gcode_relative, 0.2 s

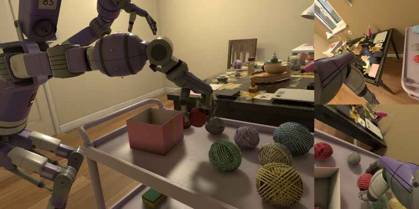R 723 -472 808, -4 -20 -98, 97 21 -8, 43, tips 16 18 124, 23 75 125, 7 76 125, -10 40 62. L 600 -7 1070, 0 0 -100, -100 0 0, 96, tips 15 12 123, 21 -106 124, 4 -106 125, -13 -107 122. Camera 573 -1052 1041, 6 95 -29, 99 -9 -9

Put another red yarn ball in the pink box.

T1 G91 G1 X-23.7 Y14.0 Z33.8 A4.1 B4.0 C3.3 S26.8
T1 M100 (thumb) -1.0 -12.3 3.9
T1 M100 (index) 1.4 6.7 1.0
T1 M100 (middle) 0.4 6.6 2.6
T1 M100 (ring) 0.0 0.0 -1.7
